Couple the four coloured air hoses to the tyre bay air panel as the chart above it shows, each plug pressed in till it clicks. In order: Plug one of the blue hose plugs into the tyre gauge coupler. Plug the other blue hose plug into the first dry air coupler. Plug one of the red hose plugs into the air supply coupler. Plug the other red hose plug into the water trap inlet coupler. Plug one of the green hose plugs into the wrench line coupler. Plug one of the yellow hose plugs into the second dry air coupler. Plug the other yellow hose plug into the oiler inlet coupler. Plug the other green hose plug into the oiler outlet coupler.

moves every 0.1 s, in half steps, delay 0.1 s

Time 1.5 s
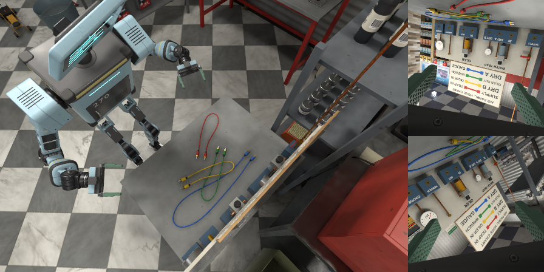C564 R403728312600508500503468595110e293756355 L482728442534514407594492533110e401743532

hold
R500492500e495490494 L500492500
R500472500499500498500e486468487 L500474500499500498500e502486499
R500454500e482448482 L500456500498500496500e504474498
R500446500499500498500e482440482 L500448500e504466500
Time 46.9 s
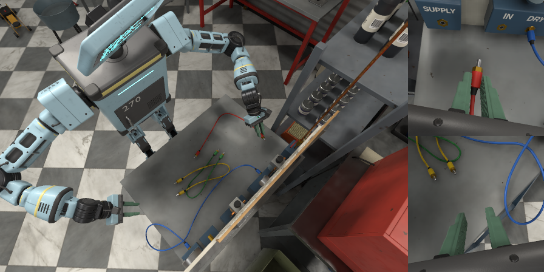C564 R421743282565575509513500401029e316678302 L572747371535577446416500445015e534696476

L586546489504476502500
L568548479503480501500
L548544478503486501500
L530534480
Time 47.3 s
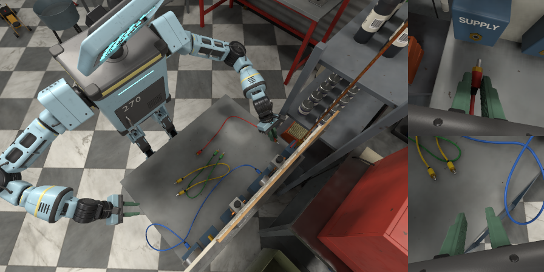C564 R421743282565575509513500401029e316678302 L588757367541579454426499433015e535701463

L518522483
L508510490
hold
hold
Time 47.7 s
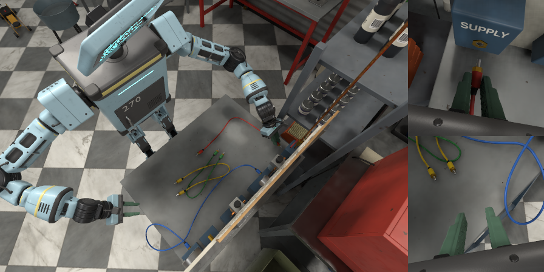C564 R421743282565575509513500401029e316678302 L590760365541579454426500433015e534703459

L504492499
L512482497
L514480496501498502500
L511486495
L510492493
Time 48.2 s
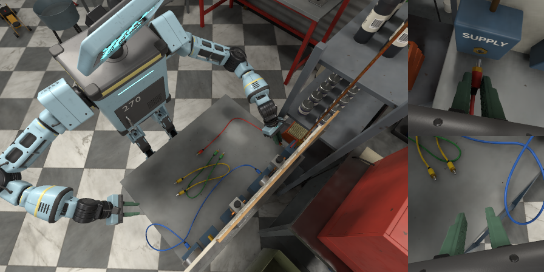C564 R421743282565575509513500401029e316678302 L593757364541579455426500432015e535702458

L509498492
L509502492
L509500492
L509500489
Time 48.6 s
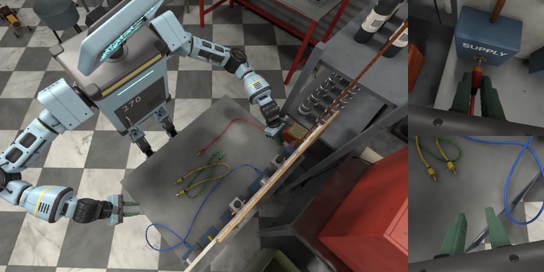C564 R421743282565575509513500401029e316678302 L595757363541579455426500432015e535702455

L511500488
L514500486
L516500485
L518500483
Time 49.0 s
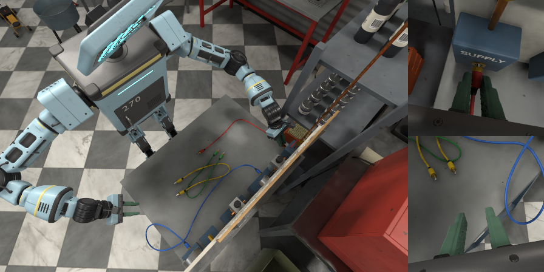C564 R421743283565575509513500401029e316678302 L596757361540580456426500432015e535702451

L520498480
L520498480
hold
hold
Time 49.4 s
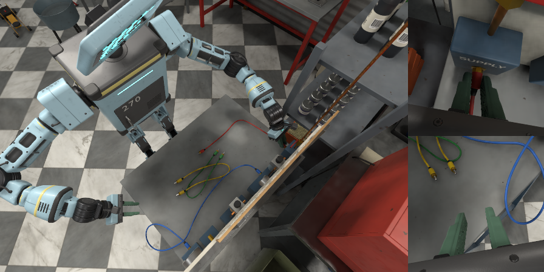C564 R420742283565575509513500401029e316678302 L597757360540581457426500432015e535702449

hold
L507496493
L502496499
L498498501
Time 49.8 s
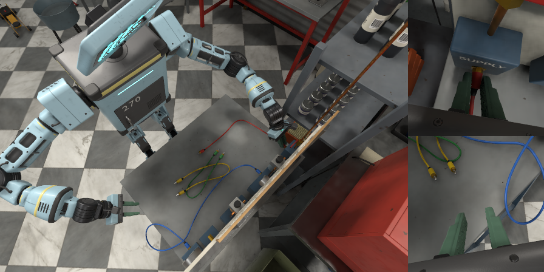C564 R421743282565575509513500401029e316678302 L597757360540580456426500432015e535702450

L498498501
L498498501
hold
hold
L497498502500500500515
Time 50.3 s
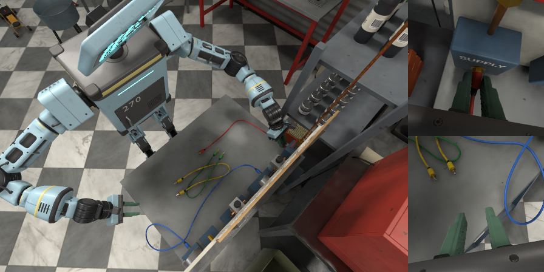C564 R421743282565575509513500401029e316678302 L597757360541579455426500432015e535702451

hold
hold
hold
L493492507e505492516
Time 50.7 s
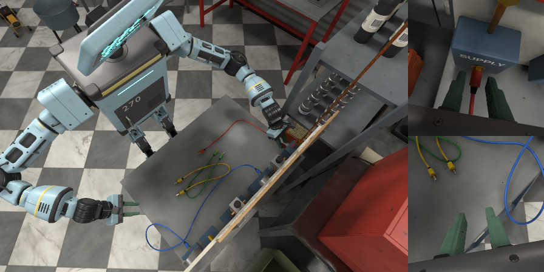C564 R421743282565575509513500401029e316678302 L596757361541579455426500432030e535702452

L478478517500502500500e508486538
L459466522500512500500e506482553
L447464521500524500500
L438468515500534500500
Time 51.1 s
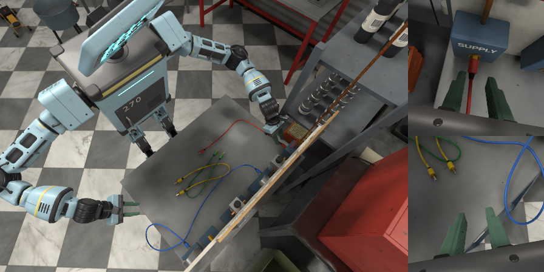C564 R421742282565575509513500401029e316678302 L588750365537579452421500439030e536698462

L432474509499536503500
L430476503499536503500
L428478500500538500500
L426482496500538500500
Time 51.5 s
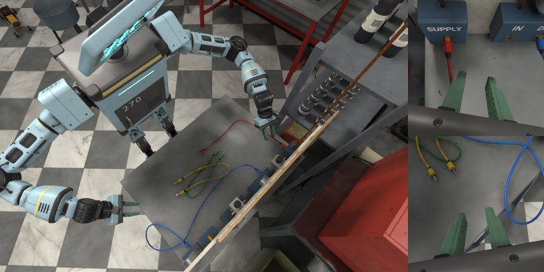C564 R421743282565575509513500401029e316678302 L573745366523579444407501463030e536695471

L426486496499536503500
L425488495499536503500
L425488495498536501500
L425490495500536500500
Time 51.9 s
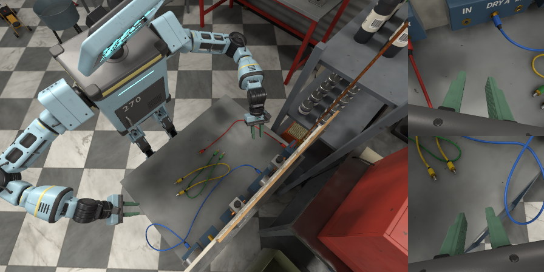C564 R421743282565575509513500401029e316678302 L558742366508579440401500486030e536693474

L425492495501536502500
L423492496501536502500
L424494497498536501500e502494499
L424496497498536501500
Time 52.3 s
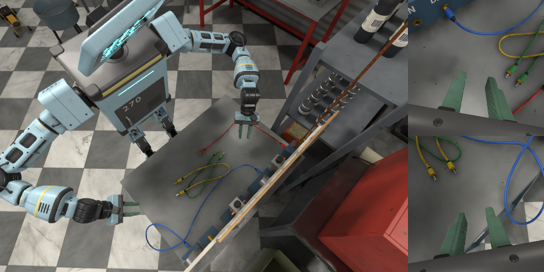C564 R421743282565575509513500401029e316678302 L541740365492580440401500514030e536693475

L426498496501534502500
L424500497501536502500
L424500497500536500500
L422504499500536500500
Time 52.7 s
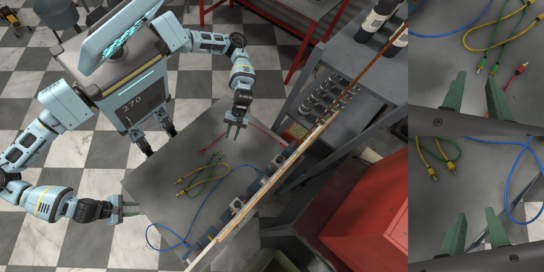C564 R421743282565575509513500401029e316678302 L522740365474580445410501543030e536694473

L423506500499536503500
L426510501501536502500
L428518500500534500500
L432528499500534500500
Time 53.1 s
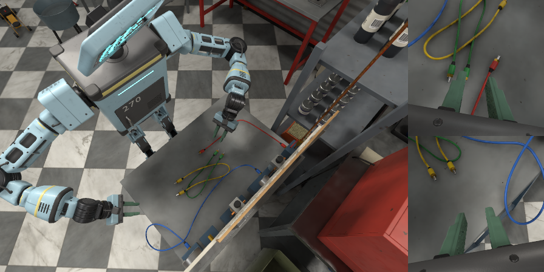C564 R421743282565575509513500401029e316678302 L506743365460580454425501566030e536698467

L441540501501536502500
L456544503501532502500
L473544503498526501500
L487540502498518501500
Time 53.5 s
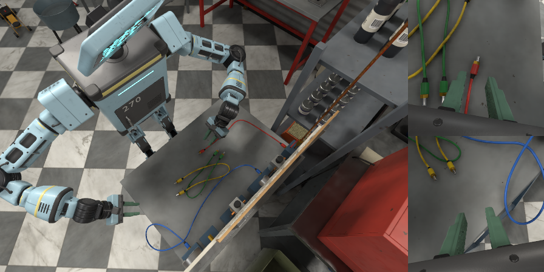C564 R421743282565575509513500401029e316678302 L496751365451580464441500581030e534702462

L494530502e498506489
L498520501
hold
hold
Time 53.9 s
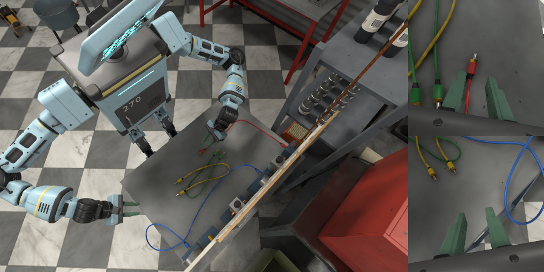C564 R421743282565575509513500401029e316678302 L495757365449579466445500584030e534705460

hold
L496512493
L491528487500502500500
L483540482500504500500
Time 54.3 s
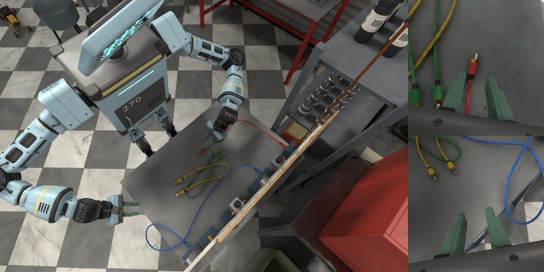C564 R421743282565575509513500401029e316678302 L494760364449579467446500584030e533706459

L482546480500504500500
L486540486
L490528492500502500500
L495516496
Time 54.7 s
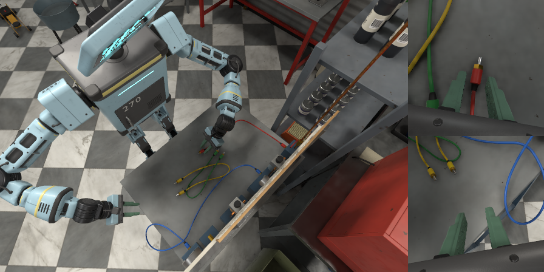C564 R421743282565575509513500401029e316678302 L491768360448579468448500585030e530711454

L499508498
L499504498
hold
hold
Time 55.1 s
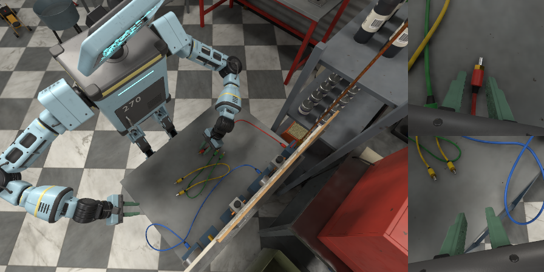C564 R421743282565575509513500401029e316678302 L491769360448579468448500585030e530712454

L500498500500500500470
hold
hold
hold
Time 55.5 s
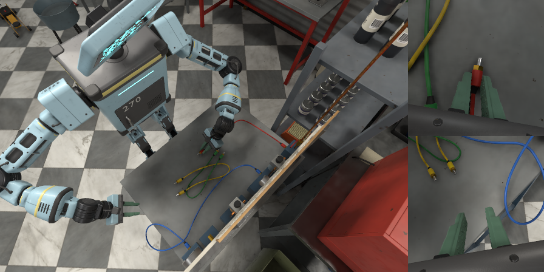C564 R421743282565575509513500401029e316678302 L491769360448579468448500585015e530712454

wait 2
L500480500500498500500
L503460501500496500500
L508448497500484500500
L511442495500470500500
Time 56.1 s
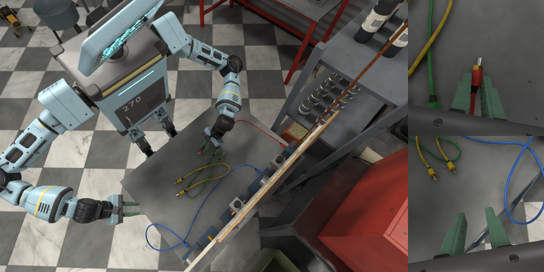C564 R421743282565575509513500401029e316678302 L491763360449579467445500584015e532709456

L517440493500464500500
L524444493500464500500
L533450492500464500500
L541454492502462499500
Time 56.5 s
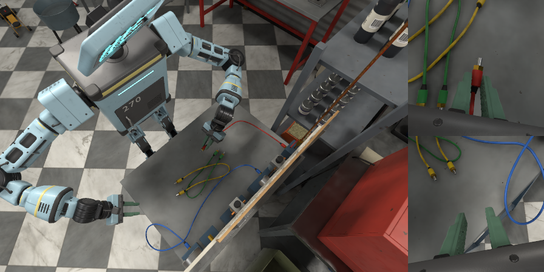C564 R421743282565575509513500401029e316678302 L495750359459579454425500566015e534704461

L549462491502462499500
L557474491500464500500
L562484493499464498500
L565490493499462498500
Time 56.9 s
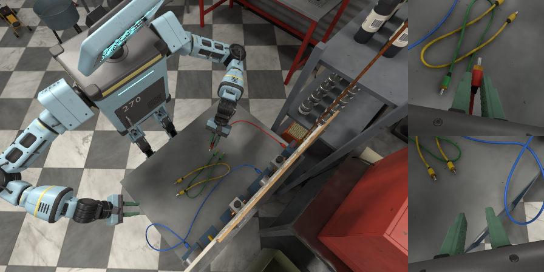C564 R421743282565575509513500401029e316678302 L507743357474579445409500542015e535701465

L565494493502462499500
L565498493502464499500e502490503
L567500492500464500500
L566502495500464500500
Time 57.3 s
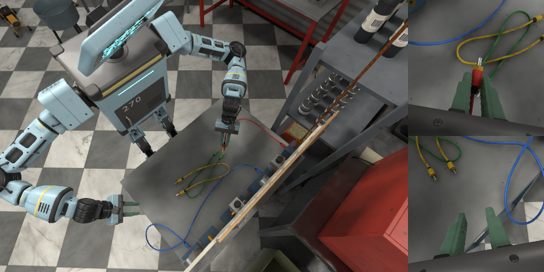C564 R421742282565575509513500401029e316678302 L521742355491579440401500515015e535699466

L564506496502462499500
L566504495501462497500
L564508496501464497500
L563512494500464500500
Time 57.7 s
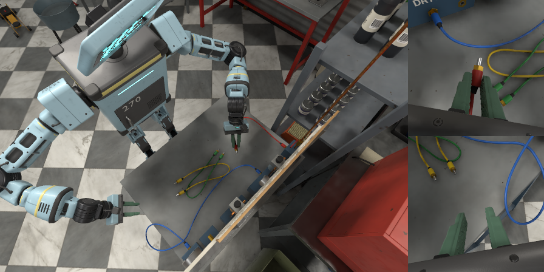C564 R421743282565575509513500401029e316678302 L536743354508580440401500487015e535700465

L562514493500462500500
L561518491501462497500
L556524487501464497500
L554528484500464500500
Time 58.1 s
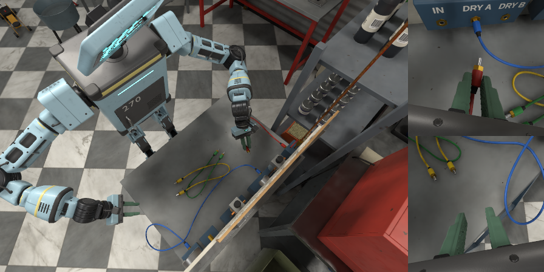C564 R421743282565575509513500401029e316678302 L550747352525580445409500459015e534704459

L550532481500462500500
L544534480502464499500
L538532477502472499500
L532528479499480498500
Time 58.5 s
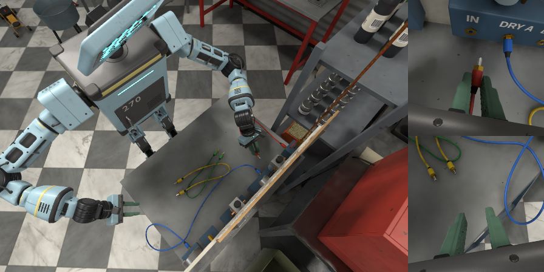C564 R421743282565575509513500401029e316678302 L560753348537580453421500439015e532708452

L524526482499490498500
L516522485
L509510492500500500500
hold
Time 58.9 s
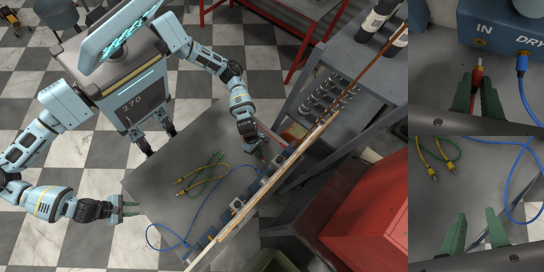C564 R421743282565575509513500401029e316678302 L565759344541580456427500432015e530711445

L500500500
hold
L500500500
L506492498500498500500
L513486498
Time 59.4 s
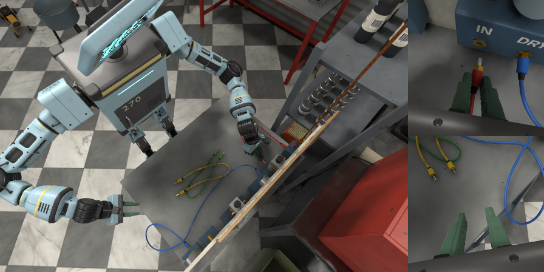C564 R421743282565575509513500401029e316678302 L566759343541580456427500431015e530711444

L517488496500498500500
L514492496
L510496493
L509498492
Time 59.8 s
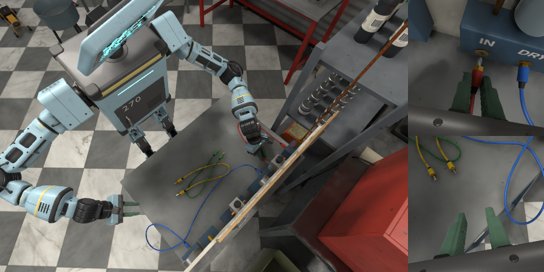C564 R421743282565575509513500401029e316678302 L569756343542580457428500430015e530709442

L508500490e504492488
L508500490
L511500491
L512500490500498500500
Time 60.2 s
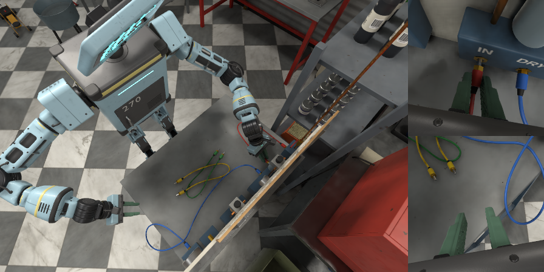C564 R421743282565575509513500401029e316678302 L571756340542580457428500431015e531708440

L516500487
L518500483
L520500482499500498500
L523498480
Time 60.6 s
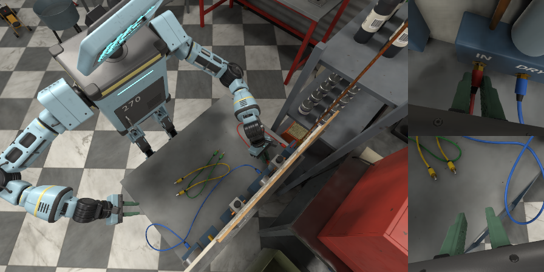C564 R420743283565575509513500401029e316678302 L572757339541581458428500430015e530708437

hold
hold
L510496493
L503496501
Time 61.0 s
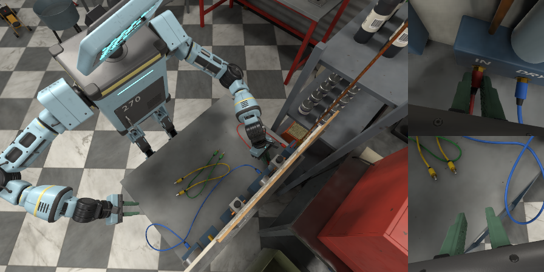C564 R420742283565575509513500401029e316678302 L573757338540582459428500431015e530708436

L501496502
L499496503
hold
L499498503
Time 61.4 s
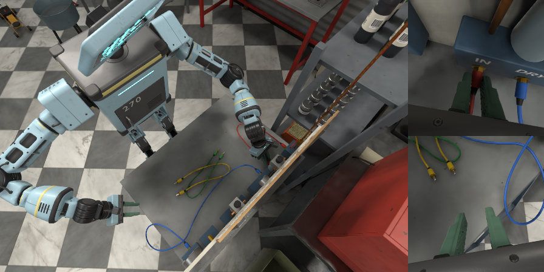C564 R421743282565575509513500401029e316678302 L573757338541580457428500431015e530708437

hold
hold
L500500500500500500500
hold
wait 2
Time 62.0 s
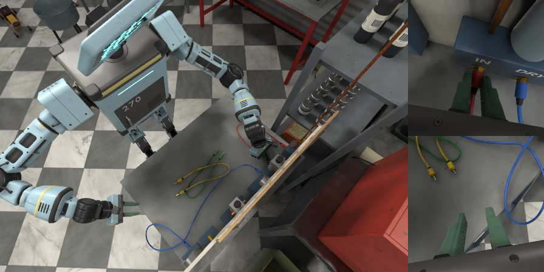C564 R421743282565575509513500401029e316678302 L573757338541580457428500431015e530708437

L499500503500500500514
hold
hold
hold
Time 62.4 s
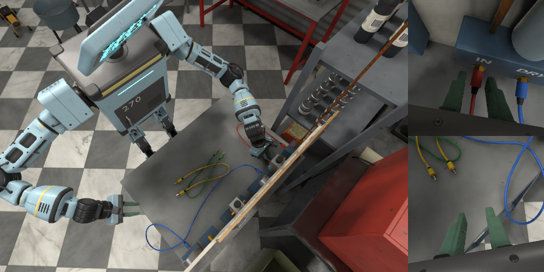C564 R421743282565575509513500401029e316678302 L573757339541580457428500431029e530708438

R509500506 L494494506
R529498519500498500500 L483478521500502500500
R552494535500494500500 L471464536499508498500
R571492549500486500500 L465458545499522498500
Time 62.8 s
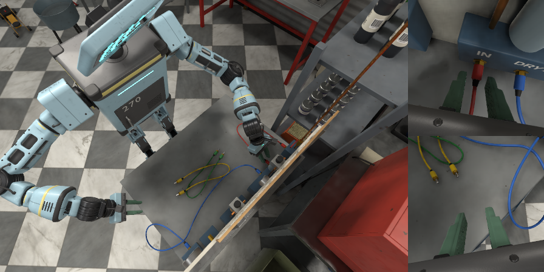C564 R427742286565575510516500401029e319682300 L569752343541580456426500433029e532707444

R582492556500480500500 L462460551499534498500
R586492558499478498500 L460464555497538499500
R585494559499480498500 L462468559497538499500
R585494559500480500500 L463474563497538499500
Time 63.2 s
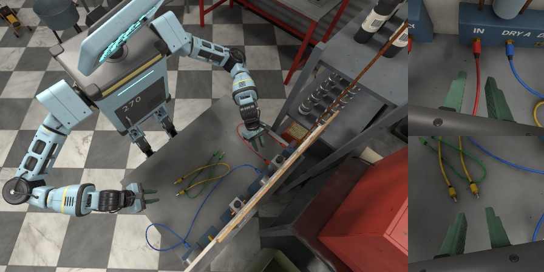C564 R443741298564575519529500404029e330692296 L561745354530579446413501451029e534704458

R585494559500478500500e590540484 L465480566497540502500
R585496559499478498500e592534487 L466486568497540502500
R583496558499478498500e595532492 L464490569496538501500
R582498559500478500500e600528499 L461498571496538501500
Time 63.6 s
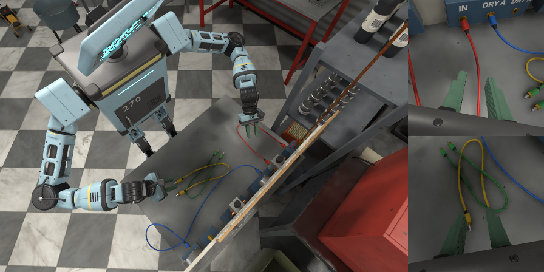C564 R465740312559575531546500411029e356704293 L552741371512577438402500482029e533693482

R583496558502478499500e601522505 L462498570497538502500
R585500559502478499500e602518509 L464502572497540502500
R585504559500478500500 L466506568497538502500
R583502558499480498500 L473504556498530501500
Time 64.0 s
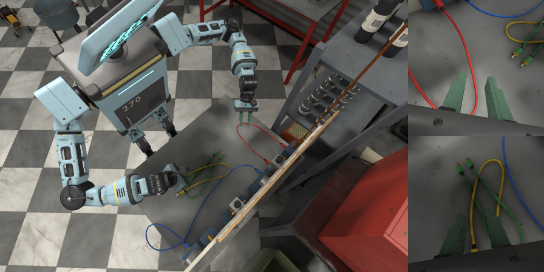C564 R481740324554574540559501419029e373707294 L545742385496576435400500507029e531685493

R582504559499480498500 L478502543498520501500
R581514557500478500500 L483504533498510501500
R580522555502478499500 L490504521
R576536553501480497500 L497502509
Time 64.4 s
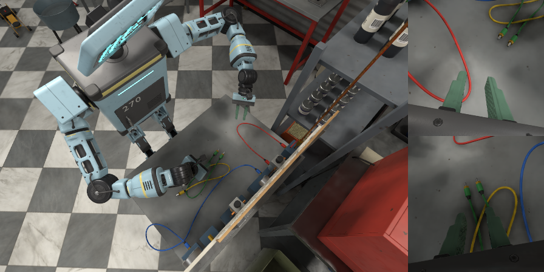C564 R502743338546574550573501432029e401709303 L541743394487575435402500519029e527678501

R563548545499480498500 L499500503
R541552530500484500500
R523548516500490500500
R509538506
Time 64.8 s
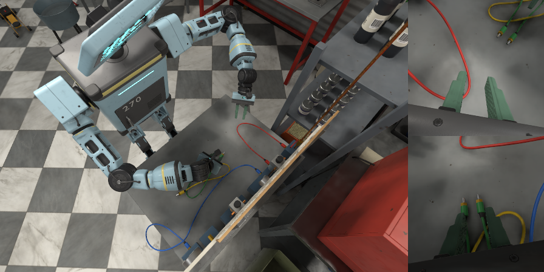C564 R512754346539574555581501442029e414711313 L541743394487575435402500519029e527677501

R503526501499500498500
hold
hold
hold
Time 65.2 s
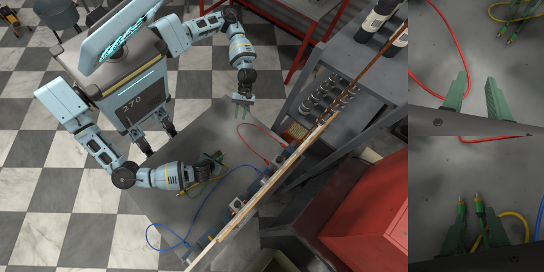C564 R512758346539574555581500442029e414713314 L541743394487575435402500519029e527677501

hold
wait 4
R506512506
R513526516500504500500
R518540524500506500500
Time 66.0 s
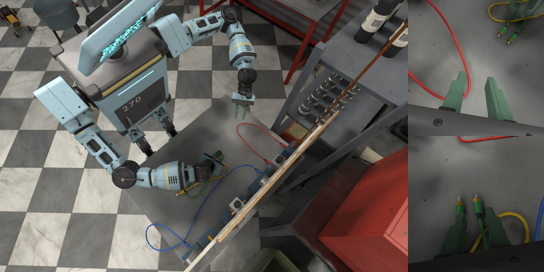C564 R514760347540574555581500441029e415713316 L541743394487575435402500519029e527677501

R519546526500506500500
R516540521e515506523
R510528515e511502517
R506516506
